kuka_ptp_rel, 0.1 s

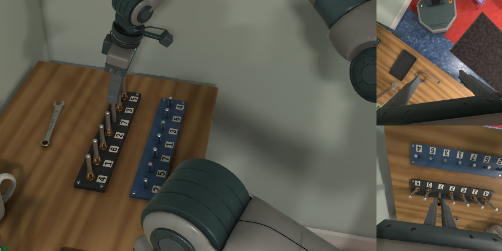R joints 12 116 -38 107 97 -53 53, 407 -708 95, 14 -16 -98, 71 71 -1, 13. L joints 105 2 -83 64 -80 103 -116, 666 -67 268, 0 0 -100, 0 100 0, 128. Torso joints 620. Camera 827 114 842, -46 -58 -67, -81 58 6

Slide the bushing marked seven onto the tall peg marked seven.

R: PTP_REL {A1 -0.07, A2 -0.03, A3 0.03, A4 0.09, A5 -0.12, A6 0.04, A7 0.16}
R: GRIP(0.0)
